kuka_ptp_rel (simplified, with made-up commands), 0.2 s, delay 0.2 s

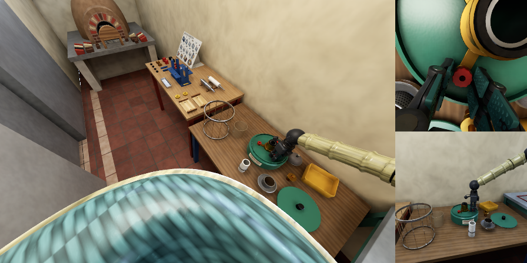R joints 88 27 60 91 -92 -58 9, 757 -75 815, 0 1 -100, 82 -57 0, 33. Torso joints 782. Base. Camera 106 49 1622, 46 40 -79, 66 -75 0

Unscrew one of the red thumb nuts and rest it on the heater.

PTP_REL {A1 -0.31, A2 0.11, A3 0.50, A4 0.23, A5 -0.52, A6 -0.15, A7 21.59}
